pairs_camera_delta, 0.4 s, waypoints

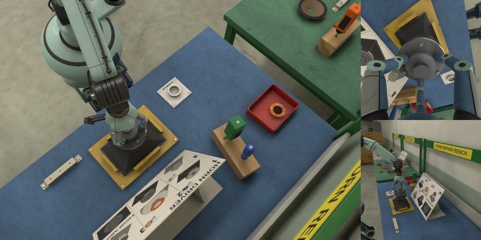R -169 29 950, -1 40 92, 27 -88 39, 62, tips 0 -39 146, 34 19 146, -35 19 146. Base. Camera 1909, 1 -39 -92

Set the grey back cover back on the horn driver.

position x=+0 y=+2 z=+6 grip=-15 thumb thumb_x=+0 thumb_y=+16 thumb_z=-4 index index_x=-22 index_y=-12 index_z=-8 middle middle_x=+22 middle_y=-12 middle_z=-7
